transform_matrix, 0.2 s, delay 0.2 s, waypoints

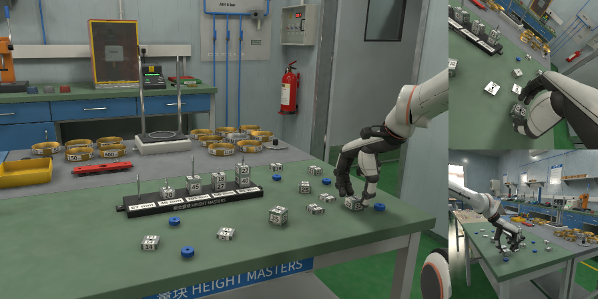R 470 -134 822, 0 0 -100, 100 -5 0, 50, tips 21 31 176, 34 102 178, 9 102 178, -14 58 93, -30 56 84. Base. Camera -243 532 1219, 89 -36 -29, -38 -93 1
matrix: 0.049 0.999 -0.003 0.470 0.999 -0.049 0.004 -0.134 0.004 -0.003 -1.000 0.822; gripper: 0.050; thumb: 0.021 0.031 0.176; index: 0.034 0.102 0.178; middle: 0.009 0.102 0.178; ring: -0.014 0.058 0.093; little: -0.030 0.056 0.084
base: 0.000 0.000 0.000

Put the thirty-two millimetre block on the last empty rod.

matrix: 0.051 0.999 -0.001 0.470 0.999 -0.051 0.003 -0.134 0.002 -0.001 -1.000 0.814; gripper: 0.017; thumb: 0.021 0.042 0.176; index: 0.034 0.092 0.178; middle: 0.009 0.091 0.178; little: -0.029 0.055 0.083
